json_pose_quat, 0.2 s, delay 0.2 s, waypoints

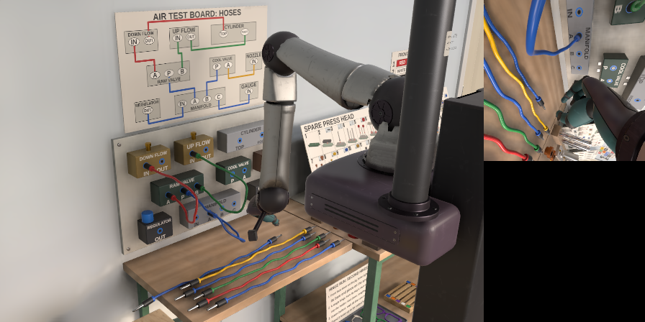R 514 -121 934, 9 -71 -70, 99 12 0, 10, tips 15 29 124, 15 64 125, 6 44 74, -10 40 66, -21 40 59. Base. Camera -405 790 1604, 71 -61 -35, -66 -75 0
{"arm": {"position": [0.514, -0.121, 0.934], "rotation": [0.288, 0.611, 0.692, -0.255], "gripper": 0.010, "thumb": [0.015, 0.029, 0.124], "index": [0.015, 0.064, 0.125], "middle": [0.006, 0.044, 0.074], "ring": [-0.010, 0.040, 0.066], "little": [-0.021, 0.040, 0.059]}, "base": [0.000, 0.000, 0.000]}

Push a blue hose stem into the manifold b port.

{"arm": {"position": [0.524, -0.135, 0.895], "rotation": [0.288, 0.616, 0.687, -0.256], "gripper": 0.011, "index": [0.015, 0.065, 0.125], "middle": [0.006, 0.044, 0.073]}}
